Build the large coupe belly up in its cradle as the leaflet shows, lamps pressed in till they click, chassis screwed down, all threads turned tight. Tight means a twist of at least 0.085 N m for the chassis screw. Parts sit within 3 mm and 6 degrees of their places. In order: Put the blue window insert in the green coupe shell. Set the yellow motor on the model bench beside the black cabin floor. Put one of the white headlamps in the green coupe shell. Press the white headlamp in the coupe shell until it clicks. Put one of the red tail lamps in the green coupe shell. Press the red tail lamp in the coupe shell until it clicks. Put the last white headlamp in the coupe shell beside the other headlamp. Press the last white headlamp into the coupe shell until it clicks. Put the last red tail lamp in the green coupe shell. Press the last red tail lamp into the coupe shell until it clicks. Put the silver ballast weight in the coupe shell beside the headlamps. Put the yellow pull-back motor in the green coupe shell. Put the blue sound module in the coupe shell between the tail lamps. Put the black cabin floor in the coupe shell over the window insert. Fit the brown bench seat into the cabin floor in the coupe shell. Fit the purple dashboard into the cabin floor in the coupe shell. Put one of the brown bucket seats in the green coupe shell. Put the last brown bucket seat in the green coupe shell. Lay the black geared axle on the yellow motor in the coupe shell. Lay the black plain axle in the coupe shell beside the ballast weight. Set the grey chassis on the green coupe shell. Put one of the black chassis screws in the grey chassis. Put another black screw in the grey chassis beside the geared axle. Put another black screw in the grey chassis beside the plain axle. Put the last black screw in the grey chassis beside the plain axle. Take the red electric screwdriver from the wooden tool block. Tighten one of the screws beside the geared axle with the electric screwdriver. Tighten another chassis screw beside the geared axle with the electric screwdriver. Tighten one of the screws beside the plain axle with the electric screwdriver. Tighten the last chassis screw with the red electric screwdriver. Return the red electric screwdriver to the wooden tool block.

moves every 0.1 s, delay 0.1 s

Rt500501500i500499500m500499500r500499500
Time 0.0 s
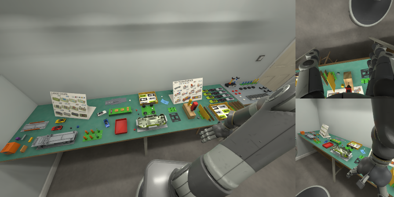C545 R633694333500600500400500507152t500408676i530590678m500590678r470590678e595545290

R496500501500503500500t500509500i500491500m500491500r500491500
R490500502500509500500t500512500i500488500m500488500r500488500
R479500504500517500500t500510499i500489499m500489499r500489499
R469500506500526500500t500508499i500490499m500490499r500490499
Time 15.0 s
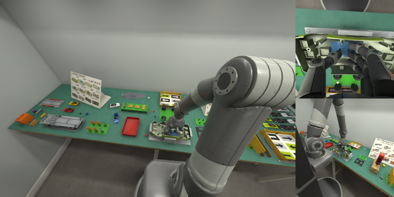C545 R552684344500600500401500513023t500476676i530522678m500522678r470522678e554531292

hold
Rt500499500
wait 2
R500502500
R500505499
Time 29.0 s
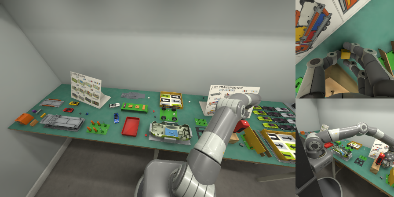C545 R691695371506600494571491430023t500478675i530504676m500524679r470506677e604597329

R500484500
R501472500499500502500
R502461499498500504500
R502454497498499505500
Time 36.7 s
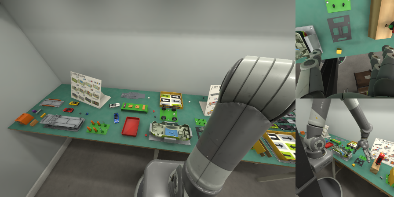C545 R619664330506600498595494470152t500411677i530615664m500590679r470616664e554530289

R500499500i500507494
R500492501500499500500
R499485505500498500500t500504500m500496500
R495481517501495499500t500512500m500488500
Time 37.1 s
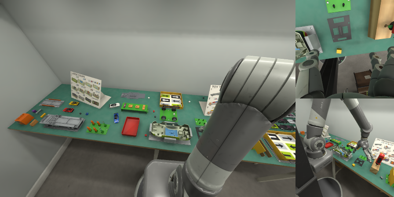C545 R619662330506600498596494471152t500408676i530624657m500590678r470625657e554529287

R491480530502491497500i500501500
R487488542502487496500t500510499m500490499
R484497552503484496500t500508499m500490499
R484505556504483497500t500507500m500489500
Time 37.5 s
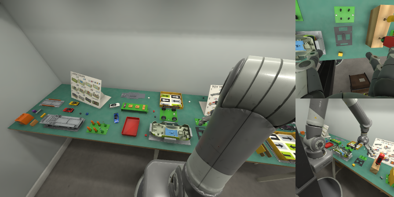C545 R615655346511599502599490486131t500421676i530625656m500575678r470625657e551529289

R485508556505483497500t500506500m500489500
R486509556506483497500t500507500m500488500
R486510556506484498500t500507500m500489500
R489511556505484499500t500508500m500488500
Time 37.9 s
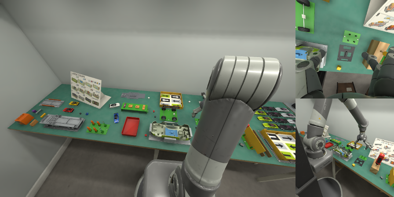C545 R608659371513598512598486512108t500429676i530625657m500561678r470625657e551534300

R491511556505484500500t500508500m500488500
R494510557505485501500t500509499m500488496
R497509557503485503500t500509500m500488490
R501508557501485504500t500510500m500487483
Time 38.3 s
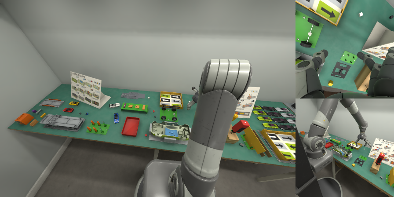C545 R604663397509598519593485534084t500438676i530625657m500545676r470625657e556543315

R506507555499486505500t500510500m500489487
R510506547497488505500t500510499m500490492
R513506538496490504500t500511493m500490498
R514508533495491502500t500512487m500488499
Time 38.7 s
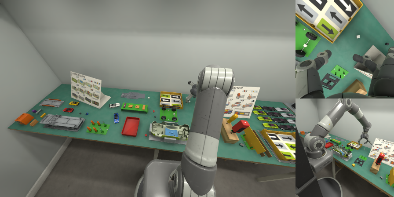C545 R606666419498599515584493553058t500449676i530625657m500530660r470625657e565560330

R515513529495491500500t500512484m500489500
R515519526495492498500t500512488m500495500
R515524523496493497500t500509494m500497500
R514532519498493495500t500507498
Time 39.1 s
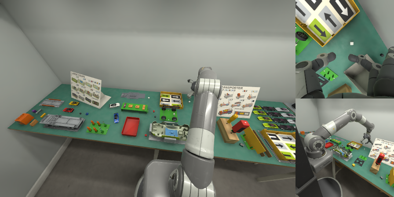C545 R612673431497600506577498564030t500466659i530625657m500520660r470625657e572583342

R512537514499494493500t500505500
R508530508500496494500t500505500
R504519504t500507500
R502508502
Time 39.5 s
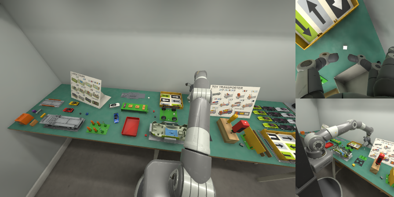C545 R617686436504600504571495570023t500472658i530625657m500519660r470625657e573596346

Rt500505500
Rt500501500
Rt500501499i500499501m500495498r500498502
Rt500503500i500499500m500499500r500501500
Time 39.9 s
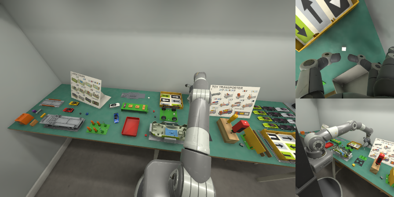C545 R617688437504600504571494570018t500477658i530625657m500518660r470625657e573596347

Rt500503499i500499501m500496498r500498502
Rt500502500i500501499m500502501r500500499
Ri500504496
R500502500i500503498r500503497
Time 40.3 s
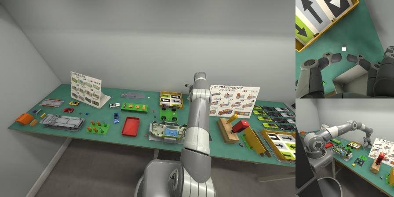C545 R617688437504600504571494570013t500479657i530623659m500516659r470622659e573596347

R500507500i500503497
R500514500501501499500i500501499
R500521500i500501499
R499524500
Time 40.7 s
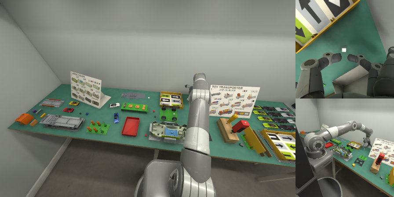C545 R617692437505600505572493569015t500479658i530625657m500518660r470622659e573598347

R500518500
R500509500
R500502500
hold
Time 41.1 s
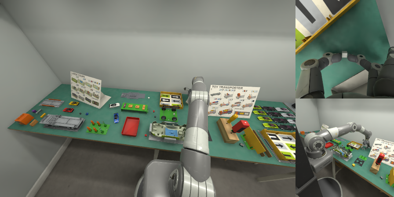C545 R617699437505600505572493569015t500479658i530625657m500518660r470622659e573601348

hold
Rt500505500m500495500r500502498
hold
Rm500495500
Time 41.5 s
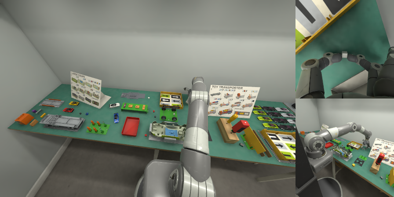C545 R617699437505600505572492569009t500482658i530625657m500515660r470622660e573600348

Rt500499500m500499499
Rt500501499i500497502m500496498r500502498
Rt500502498i500493506m500495497r500498501
Ri500493506r500496503
Rt500503498i500492506m500495497r500497503
